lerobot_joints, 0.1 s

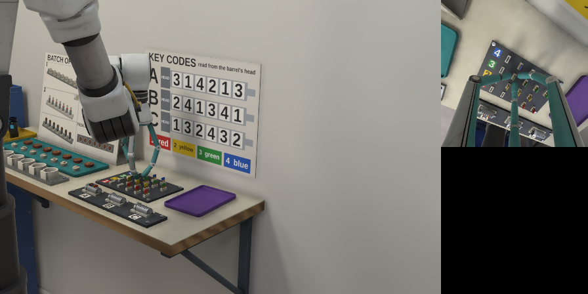R joints 30 -10 -46 74 15 -101 142, 522 100 29, 0 0 -100, -8 -100 0, 16, tips 0 -14 200, 13 8 200, -12 7 199. Torso joints 525. Camera -488 -880 524, 79 55 -28, 58 -82 3
{"j1.pos": 29.9, "j2.pos": -9.8, "j3.pos": -46.2, "j4.pos": 74.0, "j5.pos": 14.9, "j6.pos": -101.2, "j7.pos": 142.5, "grip.pos": 9, "thumb_x.pos": 0.0, "thumb_y.pos": -14.5, "thumb_z.pos": 199.9, "index_x.pos": 12.8, "index_y.pos": 7.7, "index_z.pos": 199.9, "middle_x.pos": -12.3, "middle_y.pos": 7.4, "middle_z.pos": 199.3, "t1.pos": 525.3}

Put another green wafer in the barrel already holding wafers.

{"j1.pos": 29.9, "j2.pos": -9.7, "j3.pos": -46.1, "j4.pos": 74.0, "j5.pos": 15.0, "j6.pos": -101.2, "j7.pos": 142.4, "grip.pos": 7, "thumb_x.pos": 0.0, "thumb_y.pos": -10.5, "thumb_z.pos": 198.9, "index_x.pos": 9.8, "index_y.pos": 5.7, "index_z.pos": 198.9, "middle_x.pos": -10.3, "middle_y.pos": 6.4, "middle_z.pos": 199.3, "t1.pos": 525.3}
